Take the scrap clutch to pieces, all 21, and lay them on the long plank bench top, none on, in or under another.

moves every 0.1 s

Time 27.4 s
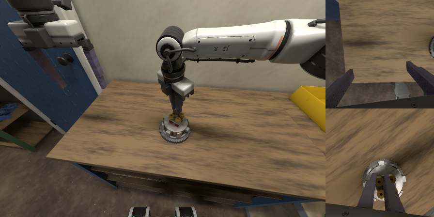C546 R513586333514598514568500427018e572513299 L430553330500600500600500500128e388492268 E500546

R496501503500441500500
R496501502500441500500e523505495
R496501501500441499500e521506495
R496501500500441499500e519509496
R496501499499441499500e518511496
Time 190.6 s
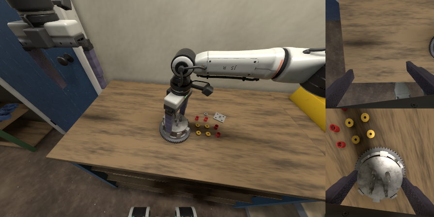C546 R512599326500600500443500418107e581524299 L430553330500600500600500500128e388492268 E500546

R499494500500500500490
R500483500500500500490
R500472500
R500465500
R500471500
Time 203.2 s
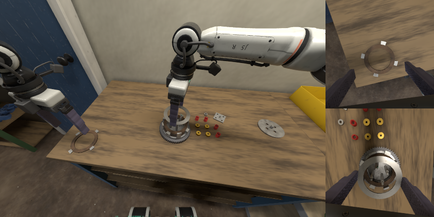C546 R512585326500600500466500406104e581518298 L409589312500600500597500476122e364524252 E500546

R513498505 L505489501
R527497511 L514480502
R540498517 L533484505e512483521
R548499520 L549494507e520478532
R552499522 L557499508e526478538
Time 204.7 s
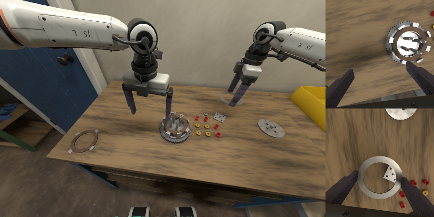C546 R584588356500600500466500406104e607525285 L488582323499600500597501476128e419505296 E500546

R535529515 L558500508e555504510
R524535511 L551500508
R515538507 L539500506
R507536504 L521500504
R502531501
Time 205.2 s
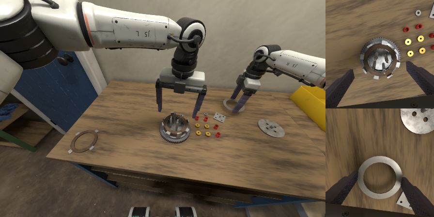C546 R596607361500600500466500406104e605534287 L512583326499600500597501476128e443508299 E500546

R499521500
R499512500500501500517
R499505500
hold
hold
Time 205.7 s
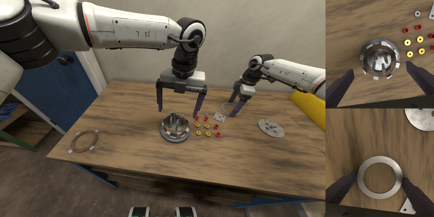C546 R596614361500600500465500406121e605537287 L512583326500600500597500476128e442508299 E500546

hold
R500501500
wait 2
R500487500 L500512500
R500472500 L500524500
R500459500 L500533500
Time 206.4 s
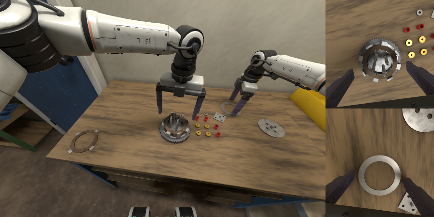C546 R596608361500600500465500406121e606534287 L512588326500600500597500476128e442510300 E500546

R500454500 L500535500
R500457500 L500530500
R500466500 L500521500
R500481500 L500511500
R500494500
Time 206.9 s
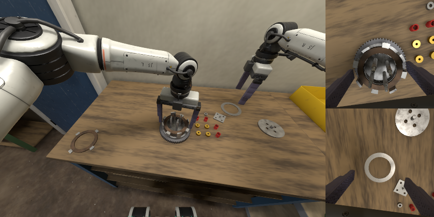C546 R596588361500600500465500406121e605526287 L512601326500600500597500476128e443517302 E500546

R500500500500499500500
L500500500500500500460
L500500500500500500460
L500500500500500500460
L500500500500500500460
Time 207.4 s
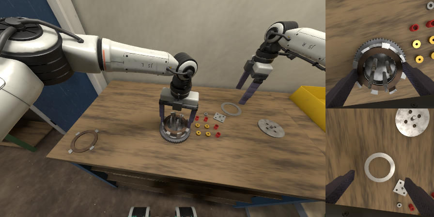C546 R596588361500600500466500406121e605526287 L512601326500600500597500476108e443517302 E500546

L500500500500500500490
L500500500500500500490
L500499500500500500490
L500494500
L500486500e500489497
L500475500
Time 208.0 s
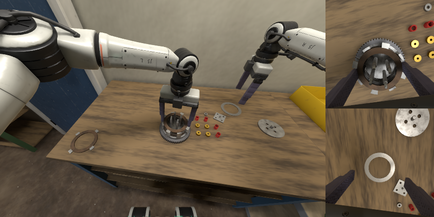C546 R596588361500600500466500406121e605526286 L512597326500600500597500476108e443515301 E500546

L501468500
L500469500
L500475500
L500486500
L500495500
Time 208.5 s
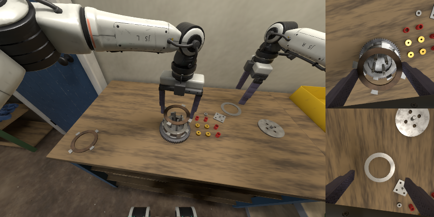C546 R596588361500600500466500406121e605526287 L512585326500600500597500476108e442509299 E500546

hold
hold
R495490497 L485499503
R486481494e501488497 L469497507500499500500
R469483488 L454497511
R454493481 L446499512
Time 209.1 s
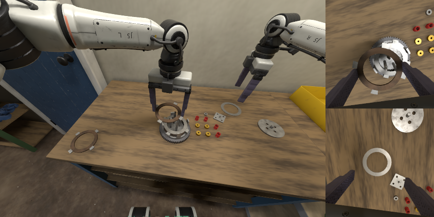C546 R589583358500600501466501406121e606523285 L500584329500600500597500477108e431508299 E500546

R447499477 L443500513499499500500e454498492
R445499477 L441500513
R444499477 L440499513
R442500476 L440500513
R442500476 L441502513500499501500
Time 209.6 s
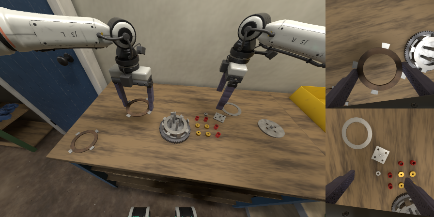C546 R559582346501600501466501406121e605521286 L468584336501600500597499477108e406509293 E500546

R443500477e482493511 L442504513e467505484
R444500477e479492512 L444508513e471506485
R444500476e475494514 L447512512500499500500e473510486
R443500476e472494515 L451520511e478513488
R444500477 L457527510500499501500
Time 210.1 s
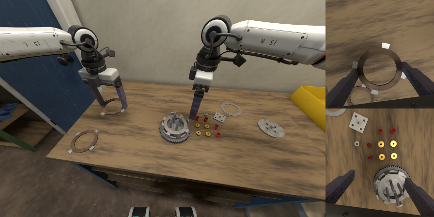C546 R528582333500600500466501406121e592518293 L438590343501600499598499479108e390515285 E500546

R452500480 L468535507
R463500485 L479540505
R480500492 L489540502
R494500497 L497535501
L500524500
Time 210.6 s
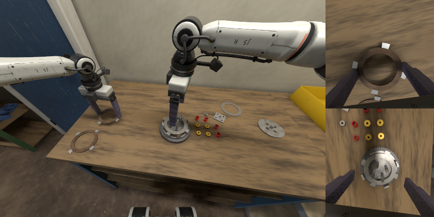C546 R512582326500600500466500406121e581516297 L427610345500600499598500479108e387524285 E500546

L501513500501500500514
L500505500
L500502500
hold
hold
hold
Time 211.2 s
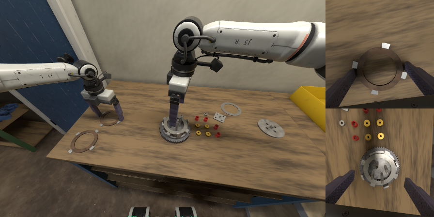C546 R512582326500600500466500406121e581516297 L427613345500600500598500479121e387526286 E500546

R499513501 L500487500
R499526501 L500472500e500485497
R500535500 L501459501
R500537500 L501455500
R500532500 L500458500
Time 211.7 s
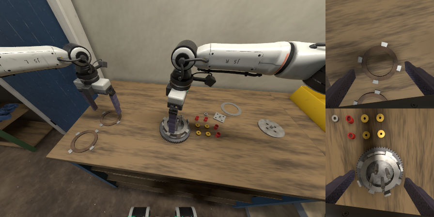C546 R512596326500600500466500406121e581523299 L427598346500600500598500479122e386519283 E500546

R500523500 L500467500
R500512500 L500482500
L500494500
hold
R500500500
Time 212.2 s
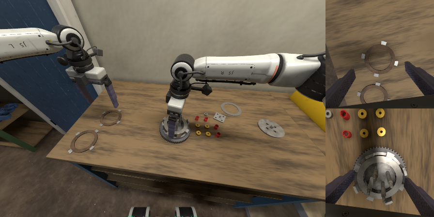C546 R512602326500600500466500406121e581526299 L427588345500600500598500479122e387516283 E500546

R500500500500501500460
R500500500500501500460
R500500500500500500460
R500500500500500500460
R500500500500500500490
R500500500500500500490
R500499500500500500490
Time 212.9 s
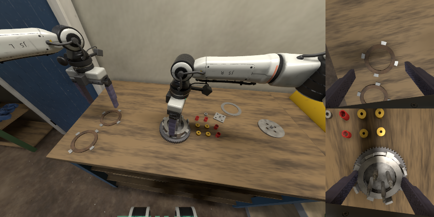C546 R512602326500600500465500406104e581526299 L427589345500600500598500479122e387516283 E500546

R500493500
R500485500
R500474500
R500466500
R500467500
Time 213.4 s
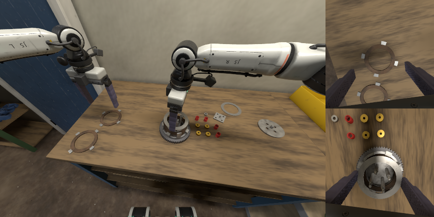C546 R512592326500600500465500406104e582522298 L427589345500600500598500479122e387516283 E500546

R500473500
R500485500e499490498
Re499494499
R500500500
hold
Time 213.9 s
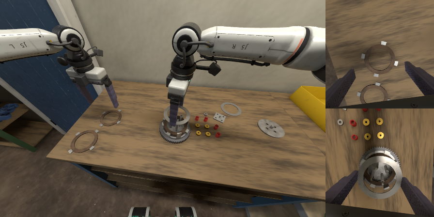C546 R512585326500600500465500406104e581517298 L427589345500600500598500479122e387516283 E500546

R503500500 L501498500
R515498500 L505490499
R530497501 L513481497
R545497502 L530485493
R555499501 L546493490e519489511
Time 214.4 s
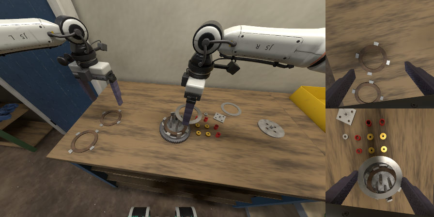C546 R527584327500600500465500406104e592518294 L437583343500600500598500479122e389513284 E500546

R560499501 L554498488500501500500e525490515
R561499501 L555499487e527492515
R560500501 L556500487e530493516
R561500501 L557500488500501500506e533494516
R561502501 L557500488e536495515
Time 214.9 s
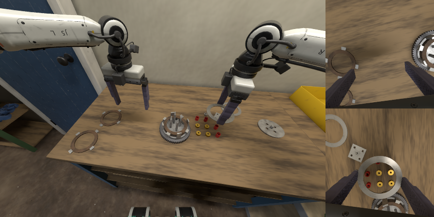C546 R560584327499600500465500406104e614522278 L467583336499600500597501478122e405508292 E500546

R560504501 L557500487e539496514
R557508501 L557500487500501499500e540497512
R554512501 L556500487e542498510
R549520501 L557500487e545499508
R544527501 L556500488500501499500e546500505
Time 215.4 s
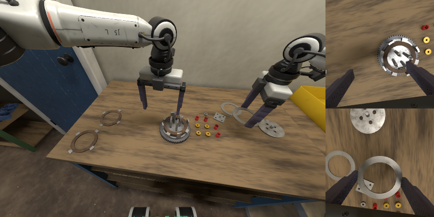C546 R590592328499600500465500406104e625527263 L499583329499600500597501477128e428507298 E500546

R533535501 L547500490
R522539501 L536500492
R510538501 L520500495
R503534500
R500524500
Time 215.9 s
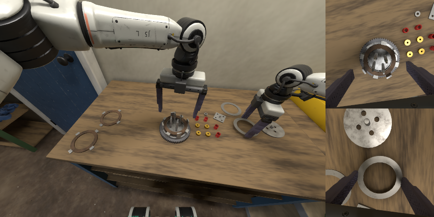C546 R598611328500600500465500406104e627534259 L512583326500600500597500476128e442507299 E500546

R499514500500500500517
R499506500
hold
hold
hold
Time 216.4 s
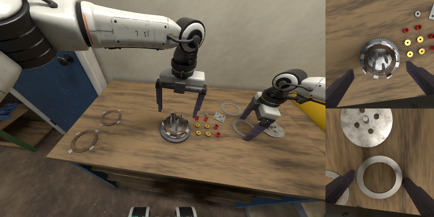C546 R598614328500600500465500406121e627535260 L512583326500600500597500476128e442507299 E500546

hold
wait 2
R500487500 L501513501
R500472500 L501526501
R500459500e501486496 L501536500
R500454500500500500500 L500537500500500500500
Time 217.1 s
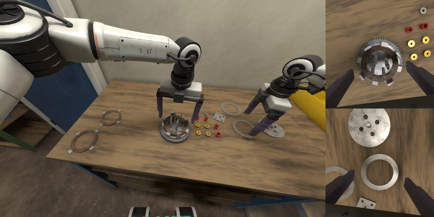C546 R598600328500600500465500406121e628532259 L512594326500600500597500476128e443512300 E500546

R500457500 L499532500
R500466500 L500523500
R500481500 L500513500
L500505500
R500500500
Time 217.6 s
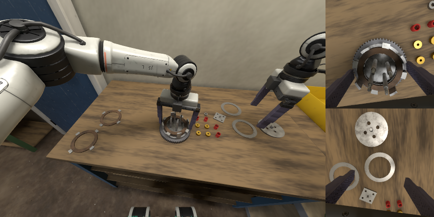C546 R598588328500600500465500406121e627528259 L512603326500600500597500476128e443518302 E500546

hold
L500499500500500500460
L500499500500500500460
L500500500500500500460
hold
L500500500500500500460
L500500500500500500490
L500499500500500500490
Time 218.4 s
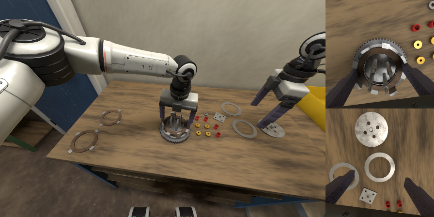C546 R598588328500600500465500406121e627528259 L512603326500600500597500476108e443518302 E500546

L500493500500500500490
L501484500
L500473500
L500465500e499480494
L500466500
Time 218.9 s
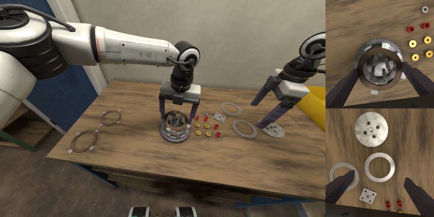C546 R598588328500600500465500406121e627528259 L512592326500600500597500476108e442512300 E500546

L500472500
L500484500
hold
L500500500
hold
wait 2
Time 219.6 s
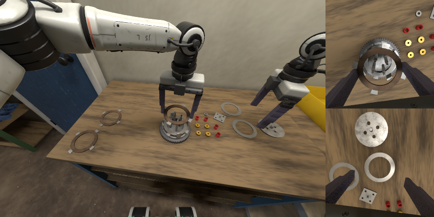C546 R598588328500600500465500406121e627528259 L512585326500600500597500476108e442508299 E500546

R495489500 L486499496
R487481500 L471497491500499500500
R469484499 L456497488500498500500
R453494498 L448499485499498500500e449491491
R445498499 L444500484499498500500
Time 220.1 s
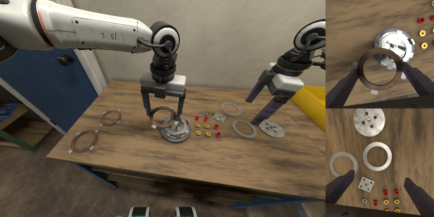C546 R585583327500600500465500406121e624525264 L495584322501600500598499478108e424505297 E500546

R443499500 L443499483499497501500
R443500499e479490527 L443501483499497501500
R443500499e476488527 L444503483499498501500
R442500499 L445508484499498501500
R441500499 L448513485499497501500e456509473
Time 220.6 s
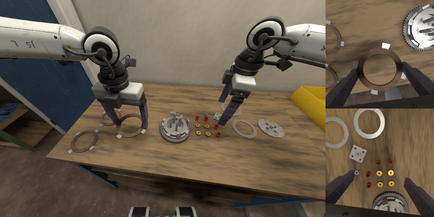C546 R554582327501600500465500406121e612520279 L464586313501600500598499483108e395506285 E500546

R441500499 L454521487500498501500e463512475
R442499499 L461529488500499501500e469517479
R442500499 L472536491e480520488
R444500499 L482540495500499501500e489519496
R452501499500499501500 L491539498e495516502
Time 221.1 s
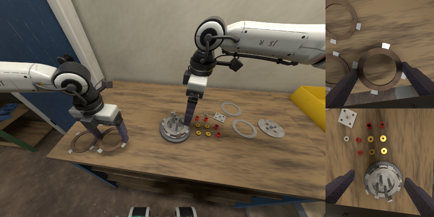C546 R522582327501600500465500406121e590517294 L446602307500600500599500485108e380515276 E500546

R463500500 L497533499e501513506
R479500500 L500523500e501509505
L501513500500500500514e501505503
L501505500
hold
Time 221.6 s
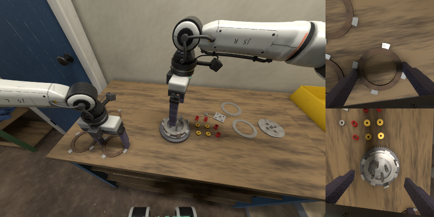C546 R512582326500600500466500406121e581516297 L445613307500600500599500485108e381520278 E500546

hold
hold
hold
R500514500 L500487500
R500528499 L500472500
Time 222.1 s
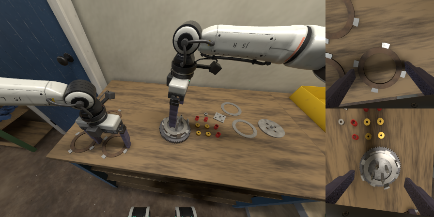C546 R512586326500600500466500406121e582517298 L445609307500600500599500485122e380519278 E500546

R500537499 L500460501
R500540500 L500455500
R500535500 L500458500e499482491
R500525500 L500467500e500485493
R500514500 L500482500500500500500e500492496
